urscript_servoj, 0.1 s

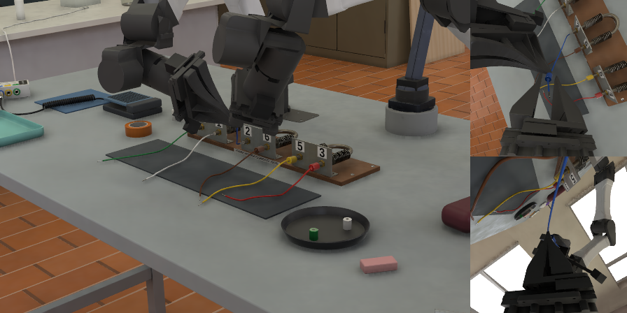R joints 9 31 91 54 14 -60, 416 -88 922, -13 96 -24, -91 -1 42, 0. L joints 31 43 57 65 57 80, 419 -64 946, -10 -58 -81, -73 59 -34, 24. Camera 1302 758 1293, -68 -65 -33, -68 73 -4
servoj([0.1520, 0.5357, 1.5830, 0.9490, 0.2476, -1.0436]) # right
rq_move(255) # right
servoj([0.5348, 0.7505, 0.9984, 1.1334, 0.9872, 1.4031]) # left
rq_move(174) # left

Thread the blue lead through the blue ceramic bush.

servoj([0.5342, 0.7505, 0.9984, 1.1334, 0.9749, 1.4022]) # left
